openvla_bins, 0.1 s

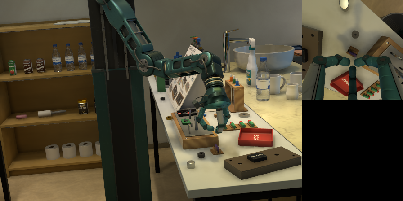R 222 108 1362, 5 96 27, -15 -26 96, 11, tips 0 -15 136, 11 7 135, -11 7 135. Base. Camera 1373, -7 -96 -26

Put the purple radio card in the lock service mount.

129 133 127 128 127 127 27 128 128 128 128 128 128 128 128 128 128 128 128
